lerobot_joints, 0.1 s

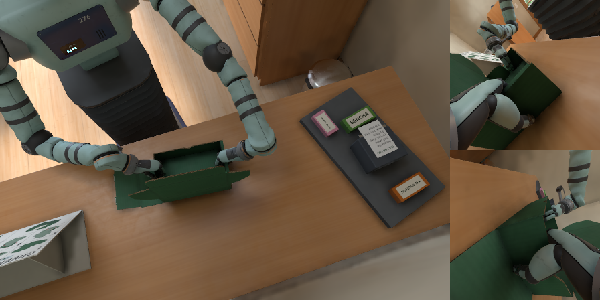R joints 31 19 -33 101 53 -71 -14, 492 -20 16, 37 0 -93, 30 95 12, 0, tips 12 27 103, 18 37 104, 5 34 103. L joints 67 32 -50 30 143 -106 -74, 562 199 19, -4 -12 -99, 32 94 -12, 4, tips 8 -30 104, 16 -46 105, 3 -47 104. Torso joints 249. Base. Camera 842 67 983, -31 15 -94, 51 86 -3
{"right_j1.pos": 30.9, "right_j2.pos": 18.9, "right_j3.pos": -32.7, "right_j4.pos": 100.6, "right_j5.pos": 53.5, "right_j6.pos": -70.7, "right_j7.pos": -13.8, "right_grip.pos": 0, "right_thumb_x.pos": 12.4, "right_thumb_y.pos": 27.4, "right_thumb_z.pos": 103.3, "right_index_x.pos": 18.4, "right_index_y.pos": 37.5, "right_index_z.pos": 103.9, "right_middle_x.pos": 4.8, "right_middle_y.pos": 33.8, "right_middle_z.pos": 102.7, "left_j1.pos": 66.7, "left_j2.pos": 31.6, "left_j3.pos": -50.2, "left_j4.pos": 30.4, "left_j5.pos": 143.3, "left_j6.pos": -106.0, "left_j7.pos": -73.6, "left_grip.pos": 5, "left_thumb_x.pos": 8.4, "left_thumb_y.pos": -29.6, "left_thumb_z.pos": 103.6, "left_index_x.pos": 15.7, "left_index_y.pos": -46.0, "left_index_z.pos": 104.8, "left_middle_x.pos": 3.4, "left_middle_y.pos": -47.1, "left_middle_z.pos": 104.0, "t1.pos": 248.6, "forward.pos": 0.0, "left.pos": 0.0, "turn_left.pos": 0.0}

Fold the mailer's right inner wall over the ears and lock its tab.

{"right_j1.pos": 30.2, "right_j2.pos": 18.7, "right_j3.pos": -33.1, "right_j4.pos": 99.0, "right_j5.pos": 53.2, "right_j6.pos": -68.9, "right_j7.pos": -15.2, "right_grip.pos": 0, "right_thumb_x.pos": 15.0, "right_thumb_y.pos": 43.8, "right_thumb_z.pos": 98.1, "right_index_x.pos": 15.2, "right_index_y.pos": 25.8, "right_index_z.pos": 98.0, "right_middle_x.pos": 4.1, "right_middle_y.pos": 31.9, "right_middle_z.pos": 101.3, "left_j1.pos": 67.2, "left_j2.pos": 31.1, "left_j3.pos": -50.2, "left_j4.pos": 29.1, "left_j5.pos": 143.6, "left_j6.pos": -106.7, "left_j7.pos": -73.7, "left_grip.pos": 0, "left_thumb_x.pos": 11.3, "left_thumb_y.pos": -44.8, "left_thumb_z.pos": 98.5, "left_index_x.pos": 16.3, "left_index_y.pos": -33.6, "left_index_z.pos": 99.3, "left_middle_x.pos": 3.7, "left_middle_y.pos": -42.5, "left_middle_z.pos": 102.2, "t1.pos": 247.5, "forward.pos": 0.0, "left.pos": 0.1, "turn_left.pos": 0.0}
